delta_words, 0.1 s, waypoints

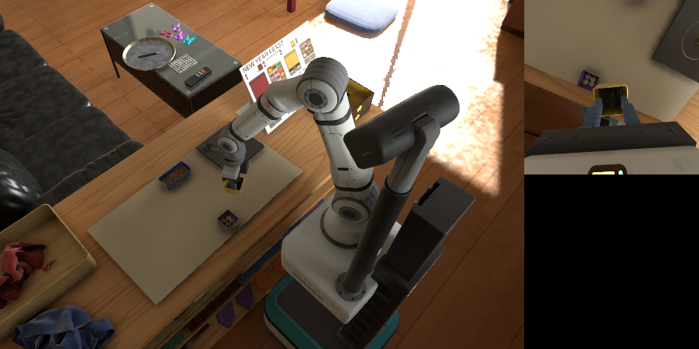R -90 1136 794, -1 100 0, 23 1 97, 34. Base. Camera 1308, 0 81 59, 100 0 0

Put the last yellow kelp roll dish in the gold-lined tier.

R right 38 away 44 ccw 2 tipright 1 open 4 B501500500
